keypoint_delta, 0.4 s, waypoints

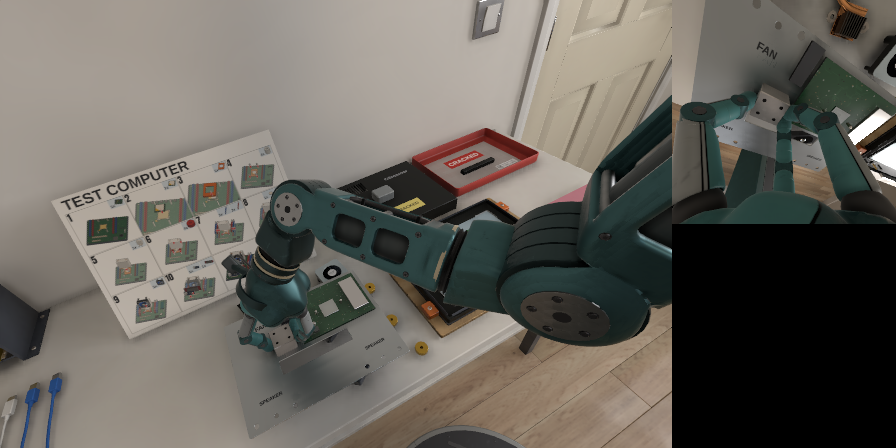R -132 471 270, 1 100 0, 90 -1 43, 20, tips 0 -43 151, 5 3 151, -5 3 153. Base. Camera 559, -9 67 74, 99 13 0

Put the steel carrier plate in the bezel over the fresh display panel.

R625502577484500493522498513t500540483i461477455m542476450 B500500500
